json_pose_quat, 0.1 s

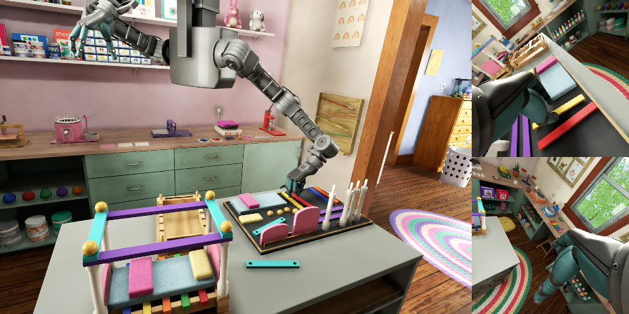R 544 49 517, 0 0 -100, 100 0 0, 96, tips 15 -12 123, 21 106 124, 4 106 125, -13 107 122. L 127 624 50, -1 -1 -100, -85 52 0, 10, tips 15 -29 124, 15 -64 126, 6 -43 74, -10 -40 66. Base. Camera 1006 909 507, -79 -51 -34, -56 82 6
{"right": {"position": [0.544, 0.049, 0.517], "rotation": [0.000, -0.707, -0.707, 0.000], "gripper": 0.096, "thumb": [0.015, -0.012, 0.123], "index": [0.021, 0.106, 0.124], "middle": [0.004, 0.106, 0.125], "ring": [-0.013, 0.107, 0.122]}, "left": {"position": [0.127, 0.624, 0.050], "rotation": [0.006, 0.488, -0.873, 0.001], "gripper": 0.010, "thumb": [0.015, -0.029, 0.124], "index": [0.015, -0.064, 0.126], "middle": [0.006, -0.043, 0.074], "ring": [-0.010, -0.040, 0.066]}, "base": [0.000, 0.000, 0.000]}

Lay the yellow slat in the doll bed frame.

{"left": {"position": [0.126, 0.625, 0.041], "rotation": [0.003, 0.491, -0.871, -0.003], "thumb": [0.015, -0.030, 0.124], "ring": [-0.010, -0.040, 0.065]}}
